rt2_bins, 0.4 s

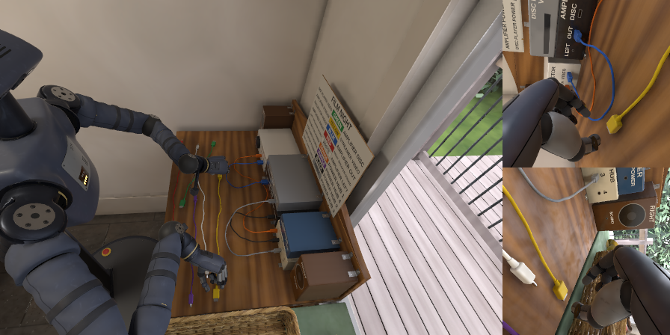R 409 -356 53, -10 -62 -78, 98 -19 3, 17, tips 15 25 125, 15 68 125, 6 44 74, -10 40 66, -21 39 59. L 559 98 54, 22 59 -78, -95 31 -3, 15, tips 15 -25 124, 15 -68 126, 6 -43 74, -9 -40 66, -21 -39 59. Base. Camera 362 -593 870, 30 60 -74, 93 -36 9

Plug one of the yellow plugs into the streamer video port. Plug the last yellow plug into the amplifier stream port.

0 130 126 103 128 128 111 210 128 128 128 128 128 128 128 128 128 128 128 128 128 128 128 127 128 103 129 129 125 214 128 128 128 128 128 128 128 128 128 128 128 128 128 128 128 128 128 128
